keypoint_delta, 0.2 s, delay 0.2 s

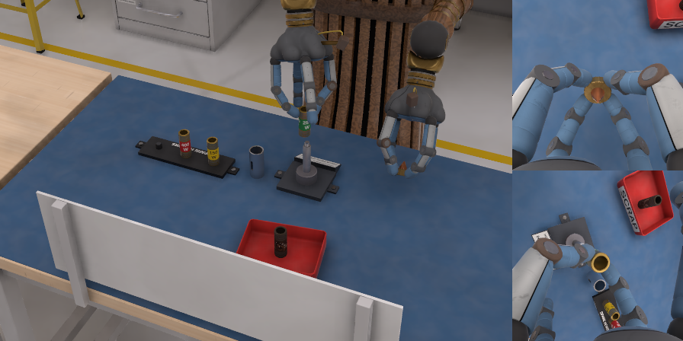R 75 1100 1497, 4 88 -46, -99 0 -10, 18, tips 0 -18 178, 115 0 177, 0 19 178, -121 0 176. L 282 1191 1396, -21 77 -60, -84 -46 -29, 27, tips 0 24 178, 24 1 178, 0 -23 177, -23 1 178. Camera 1307, -2 65 76, 100 3 0

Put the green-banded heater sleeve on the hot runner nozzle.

R507511498485499497515500500t500530479i500500500m500459467r500500500 L499500500513506505488492496t500468479i457502468m501540471r544503466
